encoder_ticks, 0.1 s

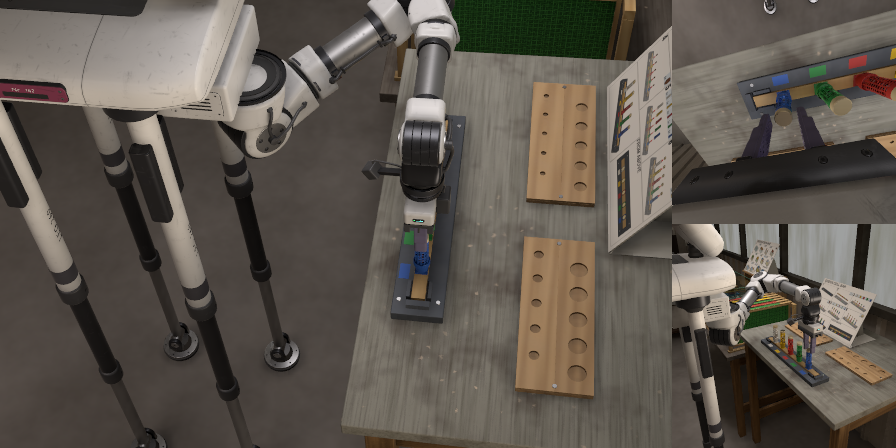R joints -44 108 74 130 66 90 90, 549 -145 1010, 0 0 -100, -2 100 0, 36. Torso joints 619. Base. Camera 683 -1177 2352, -16 60 -78, 98 18 -7
1544,3272,2891,3528,2802,3076,3078,36,619,0,0,2048

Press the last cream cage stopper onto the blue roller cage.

1544,3272,2891,3528,2802,3076,3077,36,619,0,0,2048
